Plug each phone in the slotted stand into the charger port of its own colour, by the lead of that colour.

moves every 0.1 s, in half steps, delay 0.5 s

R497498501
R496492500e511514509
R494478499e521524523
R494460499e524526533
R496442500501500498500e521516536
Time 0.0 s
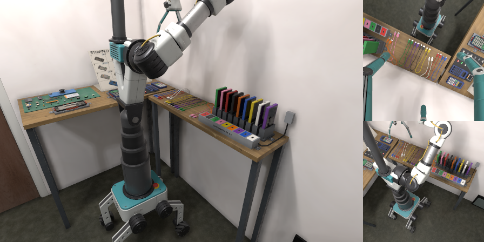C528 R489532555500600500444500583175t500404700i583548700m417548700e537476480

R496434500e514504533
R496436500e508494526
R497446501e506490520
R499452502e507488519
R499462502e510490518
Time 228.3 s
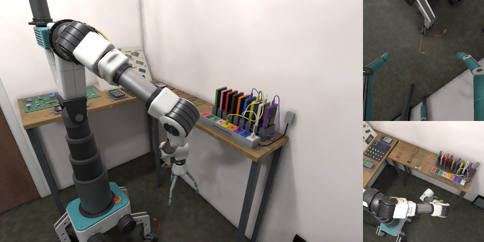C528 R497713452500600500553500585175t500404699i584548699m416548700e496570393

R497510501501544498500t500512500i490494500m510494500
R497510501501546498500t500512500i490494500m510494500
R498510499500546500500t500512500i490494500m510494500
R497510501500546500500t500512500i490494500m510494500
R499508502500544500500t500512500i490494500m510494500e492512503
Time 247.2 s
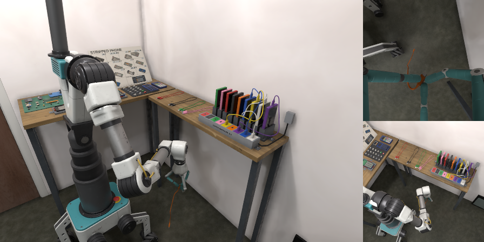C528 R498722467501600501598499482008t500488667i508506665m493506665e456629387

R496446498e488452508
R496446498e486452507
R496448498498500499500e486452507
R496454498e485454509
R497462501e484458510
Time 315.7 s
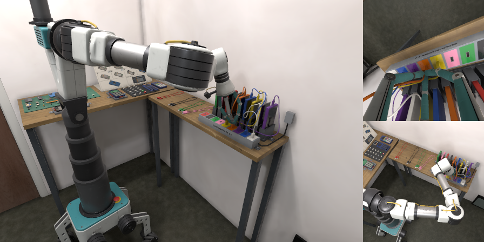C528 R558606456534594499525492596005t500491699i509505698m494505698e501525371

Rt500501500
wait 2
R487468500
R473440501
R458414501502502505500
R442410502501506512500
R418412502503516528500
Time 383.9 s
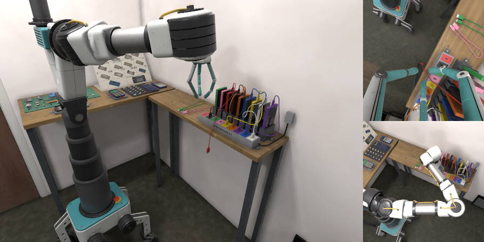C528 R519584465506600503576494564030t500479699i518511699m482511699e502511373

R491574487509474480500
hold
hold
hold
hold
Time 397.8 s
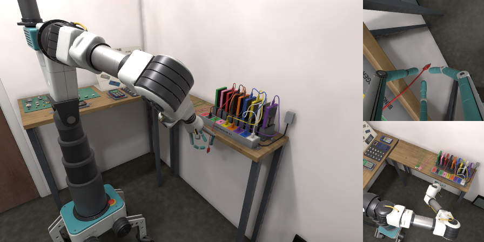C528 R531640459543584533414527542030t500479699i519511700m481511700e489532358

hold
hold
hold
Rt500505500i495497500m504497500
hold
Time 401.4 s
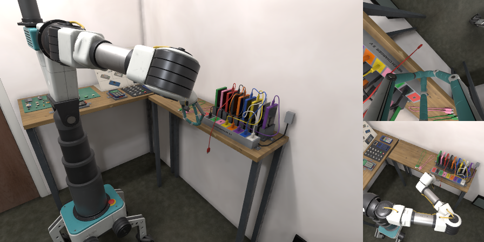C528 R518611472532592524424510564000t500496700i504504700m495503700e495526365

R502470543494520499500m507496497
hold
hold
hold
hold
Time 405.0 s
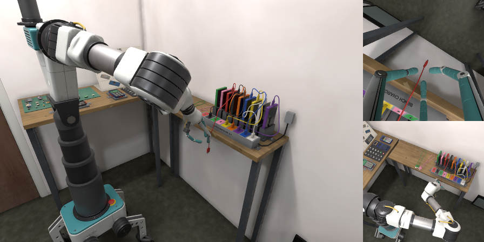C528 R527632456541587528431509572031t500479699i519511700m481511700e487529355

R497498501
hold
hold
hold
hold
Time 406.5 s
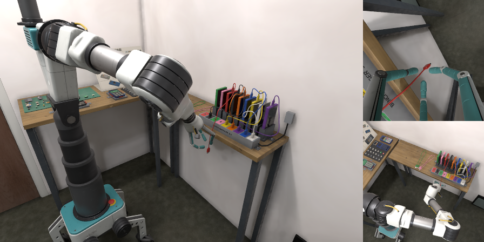C528 R530639459543584534414527543031t500479699i519511700m481511700e488531357

hold
hold
hold
Rt500502501i498498500m503498500
Rt500504501i496497500m505497500
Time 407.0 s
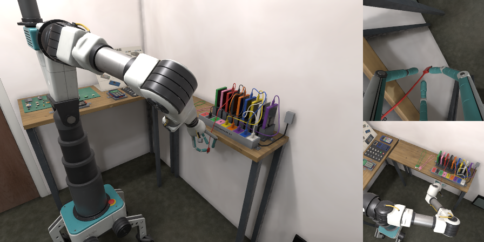C528 R533645461543584534414527543031t500479699i519511700m481511700e491534361

Rt500505500i496497500m505497500
Rt500506500i496498500m505497500
Rt500506500i496498500m505497500
Rt500506500i496498500m505497500
Rt500506500i496498500m505497500
Rt500506500i496498500m505497500
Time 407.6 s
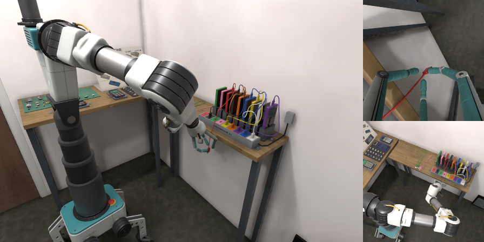C528 R533645461543584534414527543022t500482700i515509700m485509700e491535362

Rt500506500i496498500m505497500
Rt500506500i495497500m505497500
Rt500507499i495497500m506496499
Rt500508499i495497500m507495499
Rt500507498i495497498m507495497
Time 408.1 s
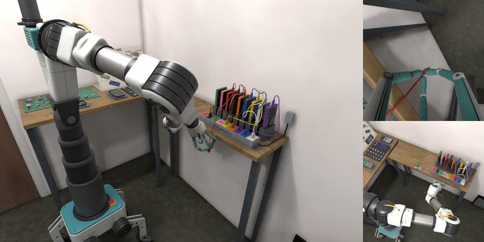C528 R533645461543584534414527543006t500492700i510506700m493504700e491535362

Rt500513495i488493494m514490493
Rt500514494i487492494m516489492
Rt500514494i487492494m517489492
hold
Rt500511496i491493496m513490494
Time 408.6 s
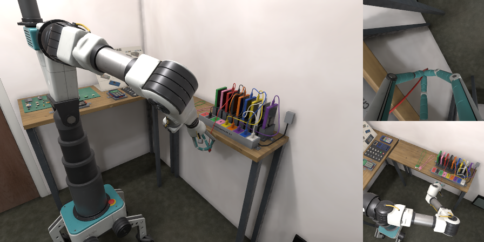C528 R533645461543584534414527543000t500495701i506504701m495505702e491535362

hold
hold
R484474491497500501500i490492496
R472450480496500505500t500513495i489492495m515489493
R460424482496502509500i488491495m516489493
R453410492497508512500
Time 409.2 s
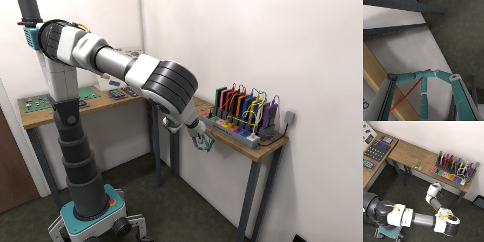C528 R533645461543584534414527543000t500497701i504504699m496505701e491535362

R451396521499518517500t500511496i491493496m513490494
R450390547500528520500
R450384567503532523500i490493496e529480537
R452384577503536523500t500513495i489492495m515489493
R460386583501538522500i488491495m516489493
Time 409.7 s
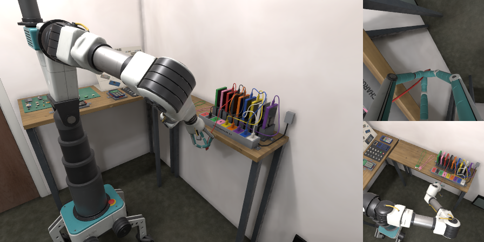C528 R529637458541586532413525543000t500497701i504504700m496505701e488530356

R471396588496540518500
R484410594492542512500t500512495i490492495m514490493
R495420597487542505500t500511496i491493496m513491494
R504432592487540500500
R506444579487536499500m513490494e539474627
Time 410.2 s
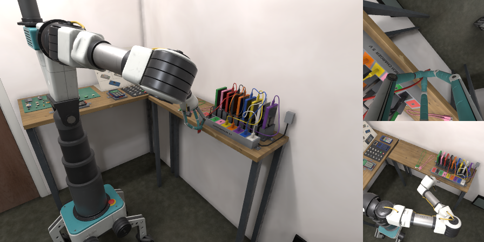C528 R519615469534591526421512560000t500497701i504504700m496505701e494526364

R503464552492524499500t500512495i489492495m514490493e522476582
R501478527t500513494i488491494m516489492e510486542
hold
Rt500513495m516489493
hold
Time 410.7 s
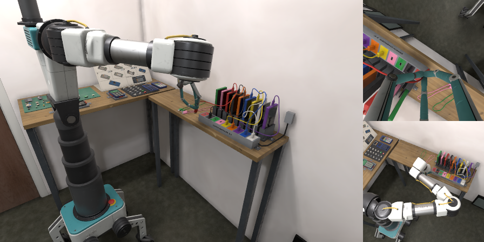C528 R517598487533594510441512580000t500496701i504504700m496505701e506522392

hold
R514504498494484495500
R531512494485468489500
R545518492481458485500
R549522494481456485500t500514495
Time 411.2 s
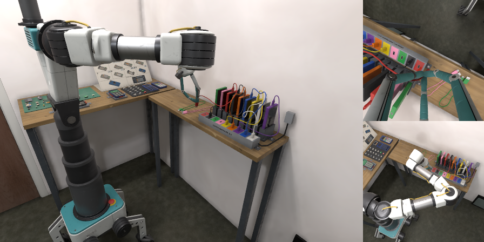C528 R518595491534594505448515584000t500496700i504503700m496504701e507520398

R539524500486468487500
R526526505
R513520506
hold
hold
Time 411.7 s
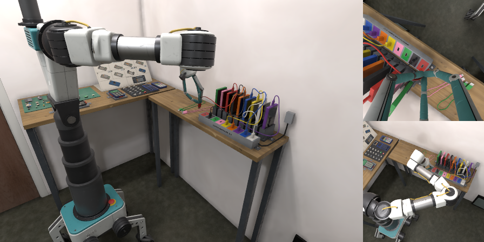C528 R524597490538592504436524573000t500496700i504503700m496504701e507521397

hold
R498504499504498502500
R501510498505496502500
R500514496
R499512497
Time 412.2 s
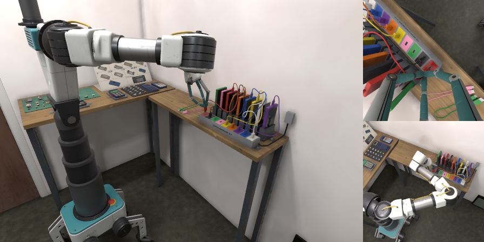C528 R529601491542591504429530564000t500496701i504503700m496504701e507522398

R497512501502498501500
R497508501
hold
R496504498t500511496i491494496m513491494
hold
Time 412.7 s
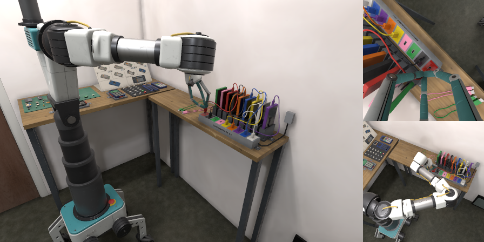C528 R530603491541591507428528564000t500496701i504503700m496504701e507524396

hold
hold
R498506499
R496510498
R496514498
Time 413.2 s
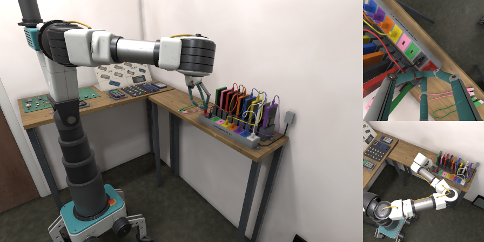C528 R529605491541591508427527563000t500496701i503503699m496504701e507524395

R495516498
R495520496
R495522496
R495524496t500512495i491494496
R496524494i492494497
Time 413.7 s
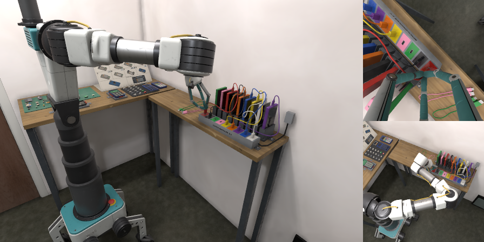C528 R529605491541591508427527563000t500496701i503503699m495504701e507524395

R496524494t500513495i492494497
Rt500515495i490494497m516491494
Rt500516494i489493495m517490493
Rt500517494i488492495m519489492
Rt500518493i486492494m520489491
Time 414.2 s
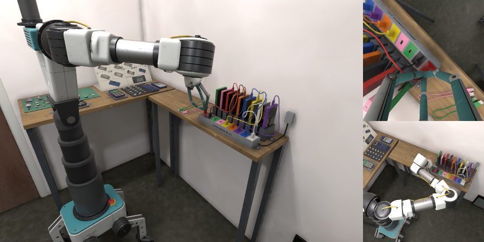C528 R529606491541591509428527563000t500495701i502502698m495503700e507525395

Rt500519492i485491493m522488490
Rt500520492i484490493m523487490
Rt500521492i482489492m524486489
R498514495t500522491i481489491m525486488
Rt500523490i480488490m527485487
Rt500524489i478487489m528484486
R498510495t500525489i477486488m529483485e500494500
R500504496t500526489i476486488m530483485
R502500496
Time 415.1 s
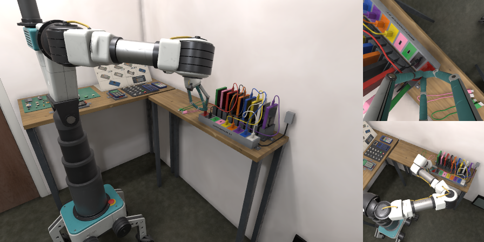C528 R529607491541591509428527563000t500495701i502502698m495503700e507526395

R502496496
R500494496
R499494497
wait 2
Rt500519492i483489492m523486489
Rt500514495i489493496m516490493
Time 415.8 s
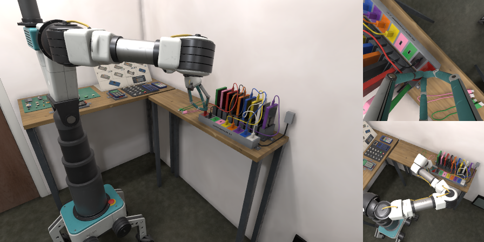C528 R529607491541591508427527563000t500496700i502502698m495503700e507524395

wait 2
Rt500514495i490492495m516490493
Rt500507496i495495497m510493495
Rt500496498i504500499m499499498
Rt500488499i511504501m492504499
Rt500488499i511505501m491505499
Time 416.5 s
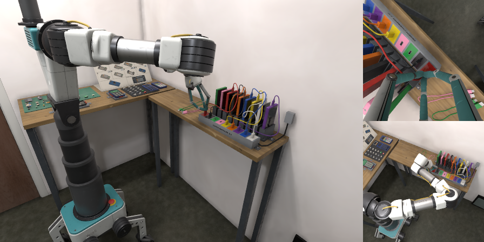C528 R529607491540591508427527563000t500496701i503504699m495504701e507524396

Rt500491500i510505502m491504500
Rt500498500i509505502m497502500
Ri502501500
R497496501m501499500
hold
Ri499499500
hold
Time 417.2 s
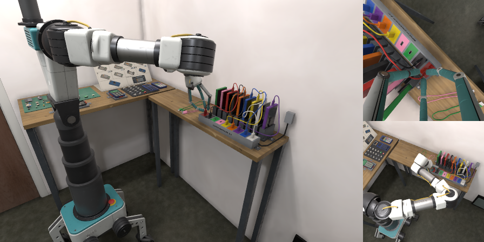C528 R529606491540591507427527563022t500482699i514508700m485509699e507524396

hold
R484470497
R469440495
R456418495500506504500
R444414497500516509500
R439424503503534523500
R435436508504550535500
R430446508505562542500e504466526
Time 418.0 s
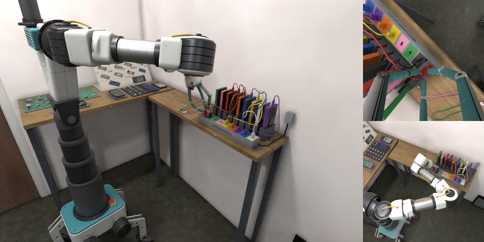C528 R529604491540591508427527563021t500483699i515508700m485508699e507523395

R430454508506566545500
R439464508506568545500
R451476511504568544500
R471488511501572531500
R484496510496576518500
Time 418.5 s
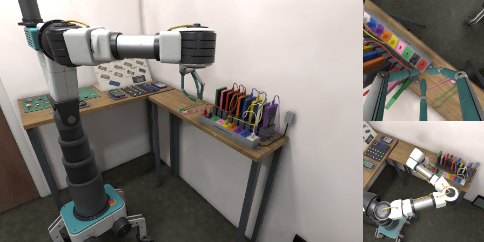C528 R517590490529596503439516577021t500483699i515508700m486508699e507516398

R494504508490580507500e504496526
R500508509488580503500e504494526
R505512509487580500500
R509514509487580500500
R509516509488582501500
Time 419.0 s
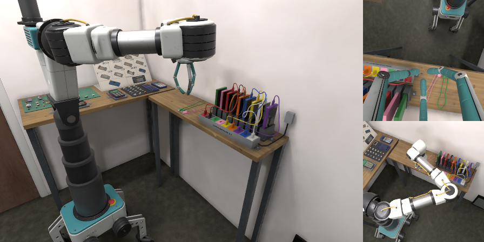C528 R505584492501600499482502598021t500483699i515508700m486508699e508514402

R511518509488582501500
R511518509488582501500e502506521
R511518509488580501500e501500522
R511518509488580501500
R511520514488578501500
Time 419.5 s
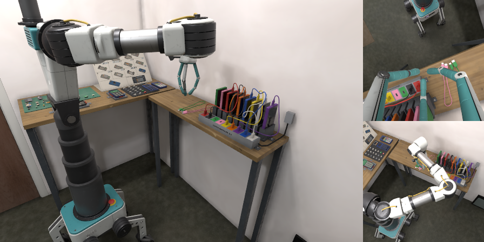C528 R505587493495599491538510592021t500483699i515508700m486508699e509513408

R511536525491564505500
R513552539494544508500
R509568552498524514500
R506576564501512516500
R502576567504504515500
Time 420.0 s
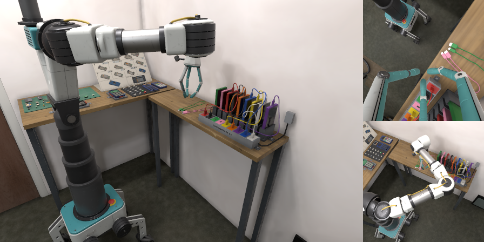C528 R508591495487598487582518554021t500483699i515508700m486508699e509514413

R501568560503502512500
R499544541503500508500
R497522521
hold
hold
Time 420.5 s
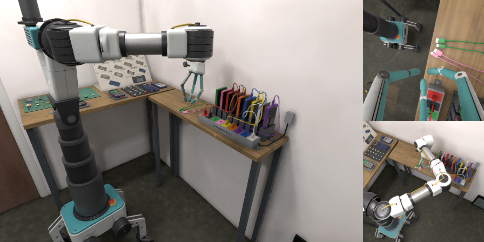C528 R510603504475596488591527531021t500483699i515508700m486508699e509522425

hold
R499512506t500505500i495498500m504498500e499502508
R499528513
R499538517t500505500i496498500m504498500
R499540517t500503499i496497498m505498498
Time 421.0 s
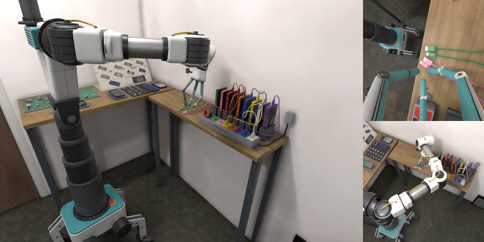C528 R510611511471595490590531531021t500483699i515508700m486508699e508525431

R499536513t500509497i488493495m512493495
R498530505t500503499i496498499m504498499
R497520501t500508498i490495497m509495497
R496514500t500496501i504503502m496502502
Rt500496502
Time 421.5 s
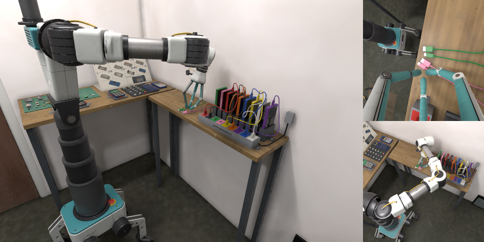C528 R510616513471595490590531531010t500489699i510506699m490506699e507527434

R494502499
R486498496500498500500m498501501
R477498494500496500500i502501501m499501501
R469498490500492500500
R467500490500490500500i502500501
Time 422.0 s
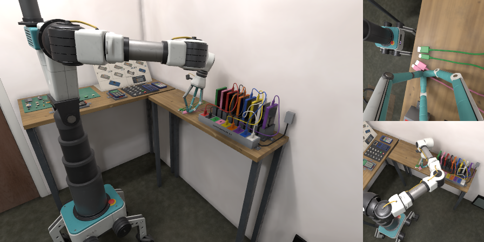C528 R510621514471595490590531531002t500492698i506504698m494503698e507530435

R468500488500488500500
R470500489500486500500
R477500492
R485500495m499501501
hold
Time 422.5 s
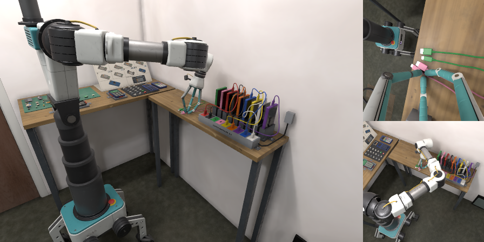C528 R507621513471595489589531533008t500489700i509505699m491505699e507530433

Ri501501501
hold
Rm498500500
Ri501501500
hold
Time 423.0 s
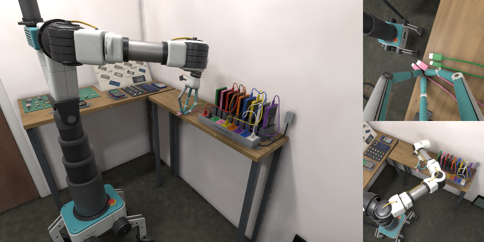C528 R503621512472595488587530540008t500489700i509505700m491505699e507530432

R499500497
R505500494500502500500
R507500490e502496495
R508500486
R508498488m500501501
R504498491
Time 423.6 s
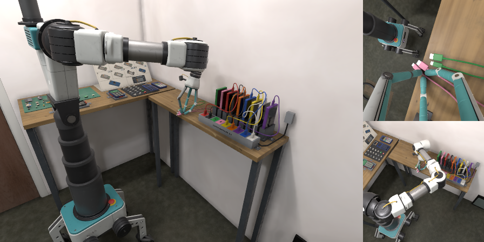C528 R503621511472595487587531540009t500489700i509505699m490505699e507530432

hold
Ri499502501
Rm498501501
R498498499
hold
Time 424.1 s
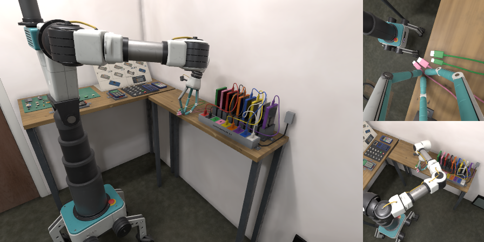C528 R504621510472595488587531539009t500489700i510505699m491505699e508529430

Ri499502500
R498496499500502500500
R496490498500504500500i498502500
R494486499500510500500m498501500
R488484501500518500500i500499500m500500499
R484488501500528500500
R480490500500534500500
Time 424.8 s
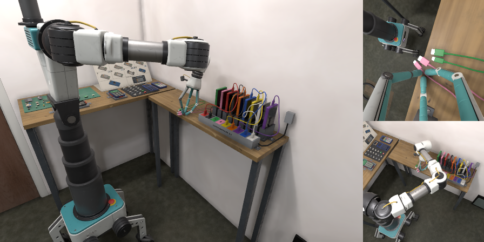C528 R504621509472595488587531539009t500489700i510505700m491505700e508529430

R481494498500532500500
R486494498500522500500
hold
hold
hold
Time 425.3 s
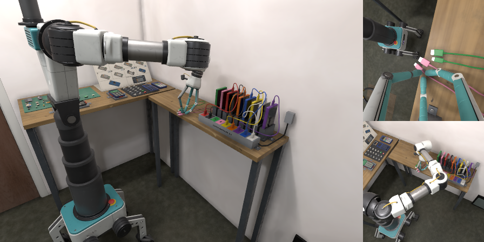C528 R503619509470595491591531529009t500489700i509506700m490506699e508528427

R500502500
R501506498500498500500
R501510498
R500510500
R498508499
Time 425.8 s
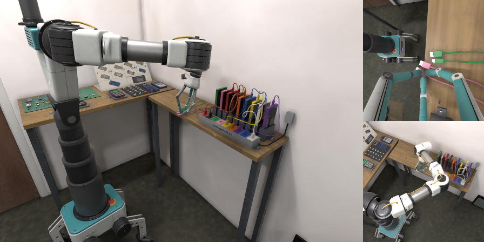C528 R501619509470595495594531517009t500489700i509506700m490505699e508528424

R498506499502500496500
R493504497508500488500
R489502495516500479500
R486500492521500472500e504488438
R486500492524500471500i501500500e502492433
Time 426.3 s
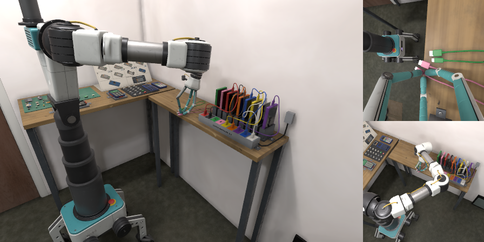C528 R501621509469595494593531518009t500489700i509506700m490505699e508529425

R485500493525500470500t500501499m500500501
R485500493525500470500t500502499
R485500493526500468500
R485500495525500470500
R488500497t500503499
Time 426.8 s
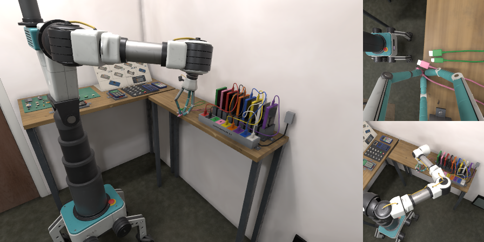C528 R501621509483598504597516520009t500488700i509505700m491505699e509528416

R491500500509500489500
hold
Rt500502500
Rm499500500
hold
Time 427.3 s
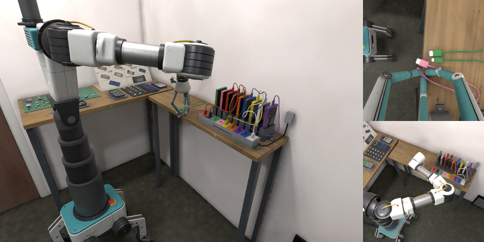C528 R500621508503598521597492521009t500489699i510505700m491506700e508530405

Ri499500500m501499500
Rt500501500i495498500m504497500
Rt500499500
Rt500499500i495497500m505497500
Rt500501500i495497500m505497500
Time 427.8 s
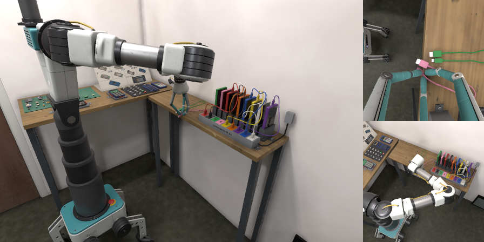C528 R500621508505597522597490521009t500489700i510505700m491506700e508530404

Rt500501500i494497500m506497500
Ri493497499m507497499
Rm508496498
Rt500506498i490496496m509496496
Rt500509497i487494494m513494494
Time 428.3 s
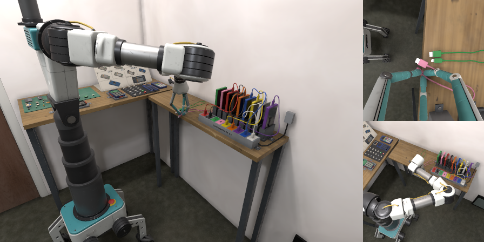C528 R500621509505597522597490521005t500488700i506503701m493503700e508530404

hold
hold
Rt500508498i488495495m512494495
R493492497t500509497i486494494m514494494
R485484489i485494493m515493493
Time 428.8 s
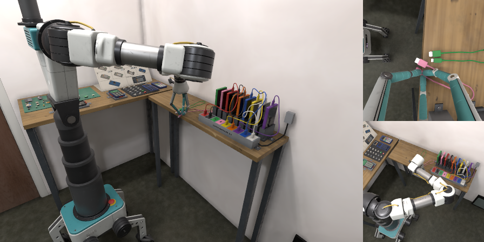C528 R500621508505597522597490521001t500489699i504500700m495502700e508530404

R477468483t500510496i483492492m517492492
R472454479t500510497i482491492m518491492
R470440480t500509498i483492493m516491493
R468430479t500507498i484493493m514492494e498464475
R474442484e498470479
